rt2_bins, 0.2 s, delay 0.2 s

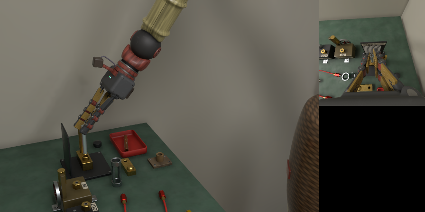R 757 60 139, 53 37 -77, 57 -82 -1, 10. Camera 369 987 654, 18 -89 -42, -98 -20 1

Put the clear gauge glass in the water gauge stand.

0 127 128 122 130 129 128 255
